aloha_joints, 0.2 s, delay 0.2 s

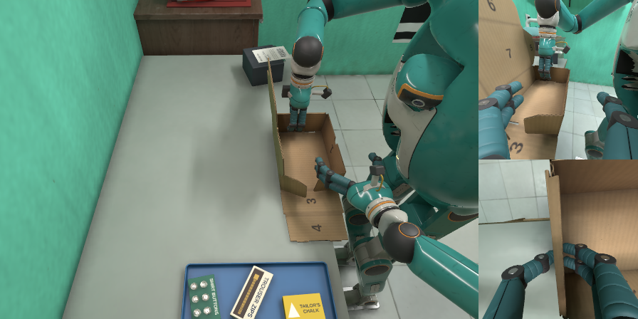R joints 53 45 -58 120 62 -97 -12, 345 -129 830, 2 0 -100, 0 100 0, 5, tips 0 -9 143, 12 13 145, -12 13 145. L joints 5 66 -38 130 132 -25 -3, 258 85 909, 18 -96 -20, -98 -18 -1, 116, tips 0 70 146, 12 -64 147, -12 -63 147. Torso joints 487. Base. Camera 514 585 1500, -1 -65 -76, -100 2 0
[0.083, 1.151, -0.658, 2.262, 2.307, -0.440, -0.044, 0.92, 0.000, 0.070, 0.146, 0.012, -0.064, 0.147, -0.012, -0.063, 0.147, 0.933, 0.791, -1.014, 2.094, 1.085, -1.689, -0.217, 0.04, 0.000, -0.009, 0.143, 0.012, 0.013, 0.145, -0.012, 0.013, 0.145, 0.487, 0.000, 0.000, 0.000]

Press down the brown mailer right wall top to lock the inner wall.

[0.430, 1.146, -1.144, 2.390, 2.080, 0.034, 0.177, 0.69, 0.000, 0.057, 0.146, 0.012, -0.045, 0.146, -0.012, -0.044, 0.147, 0.934, 0.792, -1.013, 2.097, 1.084, -1.690, -0.215, 0.00, 0.000, -0.003, 0.141, 0.012, 0.010, 0.144, -0.012, 0.007, 0.143, 0.486, 0.000, 0.000, 0.000]
